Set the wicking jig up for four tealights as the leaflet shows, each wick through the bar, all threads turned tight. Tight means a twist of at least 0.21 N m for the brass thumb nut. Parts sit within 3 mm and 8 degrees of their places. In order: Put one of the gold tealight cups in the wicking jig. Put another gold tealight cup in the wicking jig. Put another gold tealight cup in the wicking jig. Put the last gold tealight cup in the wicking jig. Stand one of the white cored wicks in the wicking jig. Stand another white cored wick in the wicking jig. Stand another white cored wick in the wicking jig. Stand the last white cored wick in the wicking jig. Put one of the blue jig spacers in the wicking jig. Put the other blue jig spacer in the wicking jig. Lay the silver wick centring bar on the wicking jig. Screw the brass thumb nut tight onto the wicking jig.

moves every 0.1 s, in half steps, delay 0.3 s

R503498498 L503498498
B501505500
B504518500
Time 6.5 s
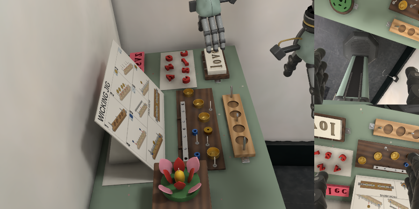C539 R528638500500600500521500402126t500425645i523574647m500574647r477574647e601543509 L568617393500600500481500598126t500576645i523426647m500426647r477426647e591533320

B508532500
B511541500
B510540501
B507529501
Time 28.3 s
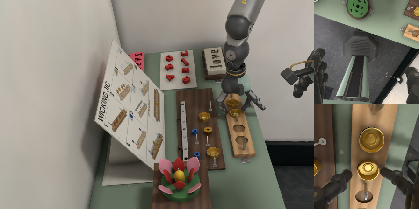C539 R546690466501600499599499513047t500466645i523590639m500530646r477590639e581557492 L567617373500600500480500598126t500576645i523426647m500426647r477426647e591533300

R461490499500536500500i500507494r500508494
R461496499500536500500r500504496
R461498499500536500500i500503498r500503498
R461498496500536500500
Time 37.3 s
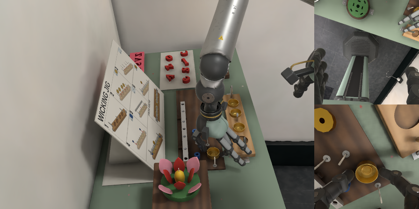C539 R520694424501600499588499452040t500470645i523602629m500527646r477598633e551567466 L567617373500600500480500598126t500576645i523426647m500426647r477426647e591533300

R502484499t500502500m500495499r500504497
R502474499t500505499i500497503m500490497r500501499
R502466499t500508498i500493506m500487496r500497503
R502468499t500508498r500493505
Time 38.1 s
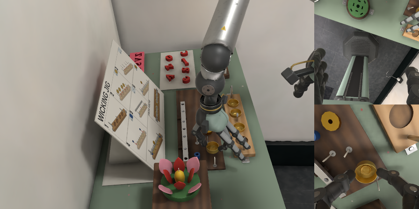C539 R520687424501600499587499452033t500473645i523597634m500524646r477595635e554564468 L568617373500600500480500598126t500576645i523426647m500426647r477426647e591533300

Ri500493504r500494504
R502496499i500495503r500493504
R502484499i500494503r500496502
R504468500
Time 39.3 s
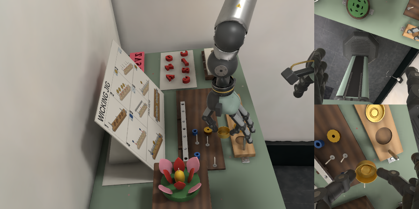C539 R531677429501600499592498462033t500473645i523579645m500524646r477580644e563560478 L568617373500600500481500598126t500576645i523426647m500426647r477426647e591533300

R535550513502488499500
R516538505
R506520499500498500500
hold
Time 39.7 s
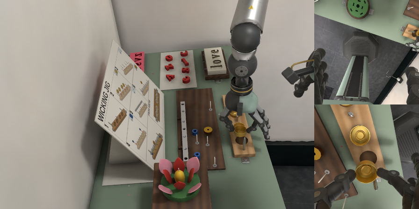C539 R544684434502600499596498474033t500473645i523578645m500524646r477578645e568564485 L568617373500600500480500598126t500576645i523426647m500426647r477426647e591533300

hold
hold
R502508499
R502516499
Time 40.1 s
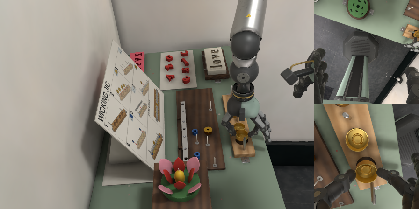C539 R545688435502600499597498475033t500473645i523578645m500524646r477578645e566566485 L567617373500600500480500598126t500576645i523426647m500426647r477426647e591533300

R502516499500498500500
R501510497
R503508498
R503506498
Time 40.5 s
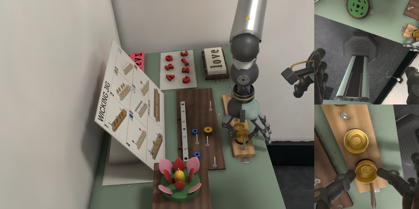C539 R545691435502600499597498476033t500473645i523578645m500524646r477578645e565567484 L567617373500600500480500598126t500576645i523426647m500426647r477426647e591533300

hold
R502500499
hold
hold
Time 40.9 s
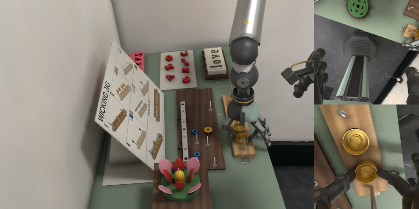C539 R545692435502600499597498476033t500473645i523578645m500524646r477578645e564568484 L568617373500600500480500598126t500576645i523426647m500426647r477426647e591533300

hold
R502500499t500504499m500493498
R502502499t500501500m500499500
Rt500499500m500501500
hold
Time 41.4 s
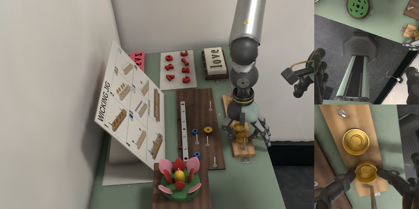C539 R545693435502600499597498476033t500473645i523578645m500524646r477578645e564568484 L567617373500600500480500598126t500576645i523426647m500426647r477426647e591533300

Rt500498500m500500499
Rt500497500m500500499
R503500498t500494501m500503500
R503496498t500493501m500504500
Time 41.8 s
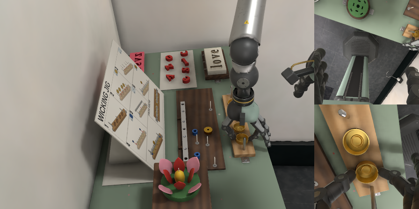C539 R545693435501600499597499476036t500473644i523578645m500526647r477578645e564568484 L568617373500600500480500598126t500576645i523426647m500426647r477426647e591533300

R502488499t500493501m500503500
R502476499t500500501i500524484m500498500r500525484
R498454497499500498500t500507500m500494500
R493438492499498498500t500511500m500490500
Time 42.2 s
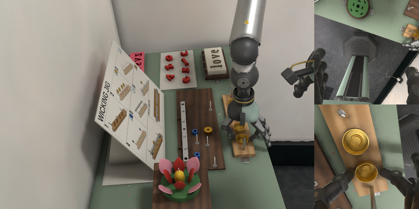C539 R545692435502600499597498476043t500469645i523578645m500529646r477578645e564568484 L567617373500600500480500598126t500576645i523426647m500426647r477426647e591533300

R478438478500492496500t500513500m500489501
R458448462501488493500t500507500m500495500
R440470446501486493500t500508498i500499501m500489497r500499501
R430492436499486494500t500501500i500501499m500498500r500501500e443494424
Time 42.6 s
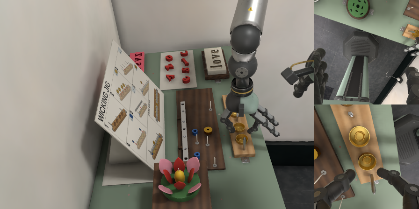C539 R544682434503600498597497478031t500474645i523601631m500523646r477601630e568563485 L568617373500600500480500598126t500576645i523426647m500426647r477426647e591533300

R428514433498486492500t500504500m500497500e434526432
R434526440498486492500t500507498i500499501m500492497r500499501e436540435
R452528456499488494500t500518493i500495504m500475488r500496503
R472520470498490497500t500501500i500501500m500500501r500501499
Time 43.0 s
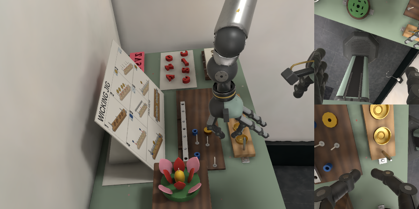C539 R530678422508600499599492488017t500481644i523602630m500515646r477603629e560558472 L567617373500600500480500598126t500576645i523426647m500426647r477426647e591533300

R489508485t500504499i500499501m500497500r500501499
R500500496500498500500t500495503i500503498m500511505
R502498499t500496502r500504496
hold
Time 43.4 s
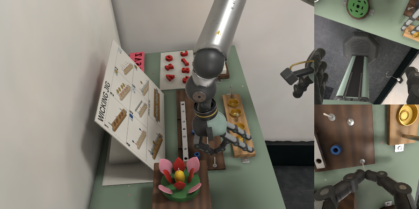C539 R520683414513599499599487496000t500488643i523601631m500506643r477598633e549564460 L567617373500600500481500598126t500576645i523426647m500426647r477426647e591533301

hold
Rr500502498
R502504499
R502514499499500503500
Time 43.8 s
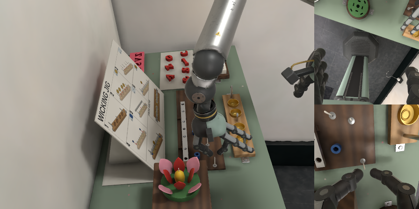C539 R520683414513599499599487496011t500485645i523603629m500514646r477599632e549564459 L568617373500600500481500598126t500576645i523426647m500426647r477426647e591533301

R502520499r500502498
R502520499r500505496
R502514499t500503500m500497500
R502508499t500505500m500496500
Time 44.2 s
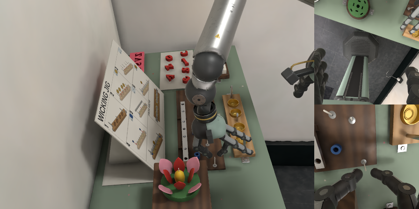C539 R520685414512599499599488497012t500484645i523603629m500514646r477598634e548565459 L567617373500600500480500598126t500576645i523426647m500426647r477426647e591533300

Rm500496500
R503500498t500505500m500496500
Rt500505500m500496500
Rt500505500m500496500
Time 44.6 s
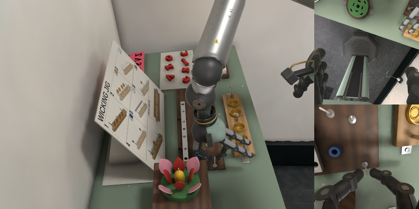C539 R519688414512599499599488497007t500487645i523603629m500512646r477601631e547567458 L567617373500600500480500598126t500576645i523426647m500426647r477426647e591533300

Rt500504500m500495500
Rt500501499m500497498
R502494499t500501499i500498502r500499501
R502488499i500497503m500497498r500498501
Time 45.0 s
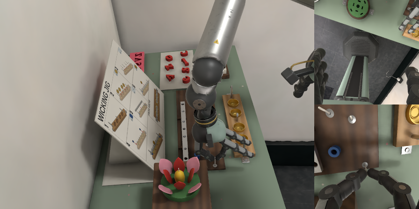C539 R520689414512599499599488497000t500491645i523603629m500509647r477601630e547567458 L567617373500600500480500598126t500576645i523426647m500426647r477426647e591533300

R502480499r500498502
R503470498
R503466498i500498501r500496503
R502472499r500499501
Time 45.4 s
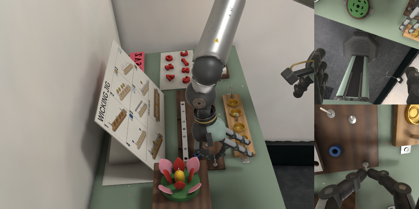C539 R519687414512599499599488497000t500491645i523601631m500508646r477599632e548567459 L567617373500600500480500598126t500576645i523426647m500426647r477426647e591533300

R502482499i500498501
R502492499i500497502r500499501
Rr500499500
hold
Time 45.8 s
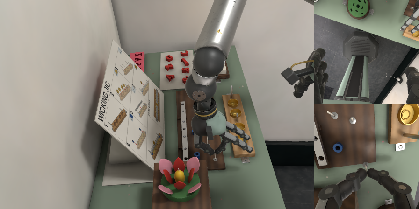C539 R519681414512599499599488496000t500491645i523598633m500508646r477598633e550563460 L568617373500600500481500598126t500576645i523426647m500426647r477426647e591533300

hold
R513490507501500502500
R523484517
R541488532501500502500
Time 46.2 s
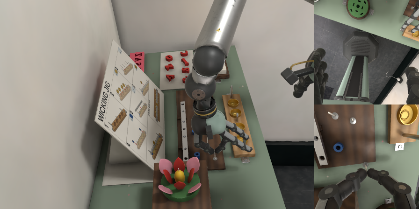C539 R519681414512599499599488497000t500491645i523595635m500508646r477594636e550563460 L567617373500600500480500598126t500576645i523426647m500426647r477426647e591533300

R556500547502500503500
R564508553e534508561
R567510554501500502500e536514565
R564512553502500503500
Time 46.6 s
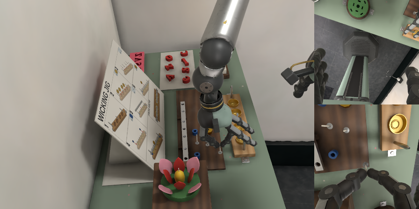C539 R525679419511599500599489496000t500491645i523595635m500508646r477593637e553561464 L567617373500600500481500598126t500576645i523426647m500426647r477426647e591533300

R560512549
R547508535501500502500
R531506522501500502500
R515512510
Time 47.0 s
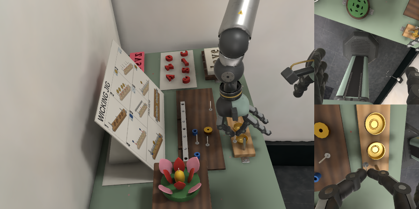C539 R539682431508600500600492497000t500491645i523595635m500508646r477593637e562563478 L567617373500600500480500598126t500576645i523426647m500426647r477426647e591533300

R505520502
R503520498
R502512499
hold
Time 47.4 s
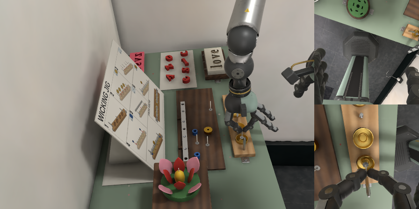C539 R545685435507600500600493497000t500491645i523595635m500508646r477593637e567565485 L568617373500600500480500598126t500576645i523426647m500426647r477426647e591533300

hold
hold
hold
R502500495m500498499r500504497
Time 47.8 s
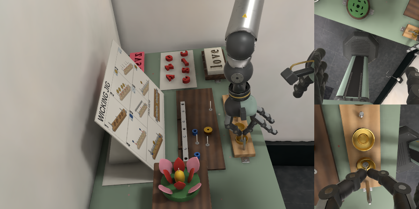C539 R545687435508600500600492496000t500491645i523595635m500508646r477593637e565567484 L567617373500600500480500598126t500576645i523426647m500426647r477426647e591533300

R502502495t500501500m500499500r500502499
Rt500499500m500501500r500501500
Rr500499501
Rt500498500m500501500
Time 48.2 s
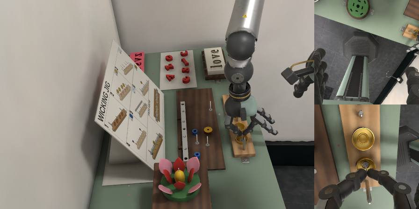C539 R545688435508600500600492496000t500491645i523595635m500508646r477594637e565567484 L567617373500600500481500598126t500576645i523426647m500426647r477426647e591533300

Rm500501500
Rt500496500m500503500
R502494499t500494500i500503498m500505500r500504497
R502488499i500505496m500504500r500507495
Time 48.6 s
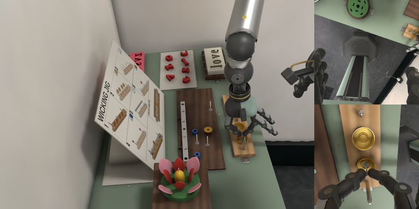C539 R545688435508600500600492496002t500490645i523595635m500510646r477593637e564567484 L567617373500600500480500598126t500576645i523426647m500426647r477426647e591533300

R499482498500498500500i500506496
R487472498500492500500r500505496
R472468500499484498500i500503498
R446476498501476497500i500501499r500504496
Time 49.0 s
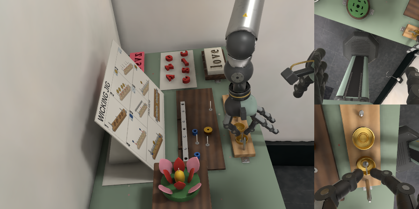C539 R544686435508600500600492497011t500485645i523598632m500514646r477597634e565566484 L567617373500600500480500598126t500576645i523426647m500426647r477426647e591533300

R421488498500472496500r500503497
R409500498500472496500
R414506498501472497500i500502498
R437506499501474497500
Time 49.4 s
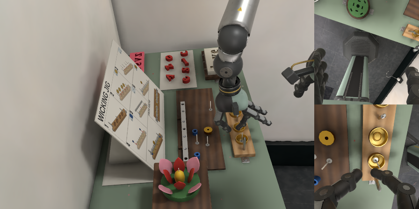C539 R536681435509600502599491510013t500484645i523602630m500514647r477600631e564563481 L568617373500600500480500598126t500576645i523426647m500426647r477426647e591533300

R462504498501480497500
R483502498500488500500
hold
hold
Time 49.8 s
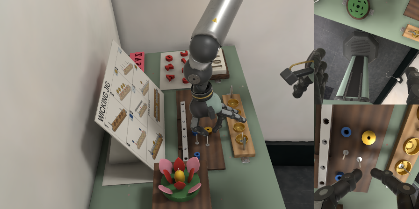C539 R519683435512599504595487529013t500484645i523600631m500514647r477602629e556562469 L567617373500600500480500598126t500576645i523426647m500426647r477426647e591533300

hold
R503510501
R501520502500502500500
R501522502
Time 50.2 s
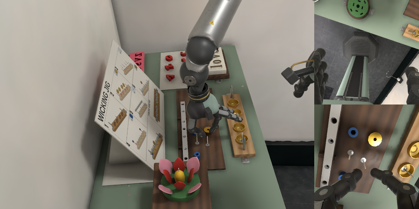C539 R517683435512599504594487533013t500484645i523600631m500514647r477602629e554562467 L568617373500600500481500598126t500576645i523426647m500426647r477426647e591533300

R502516499t500502500m500498500
R503510498t500505500m500495500
R503504498
Rt500505500m500495500
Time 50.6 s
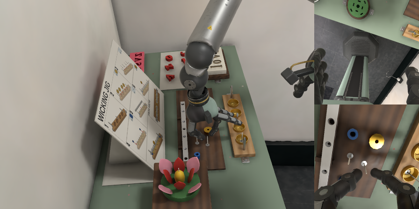C539 R517687436512599504594487532013t500484645i523600631m500514647r477602629e553564467 L567617373500600500480500598126t500576645i523426647m500426647r477426647e591533300

Rt500505500m500495500
Rt500505500m500495500
Rt500501500i500502498m500499500
Rt500502499i500501499m500497498r500498502
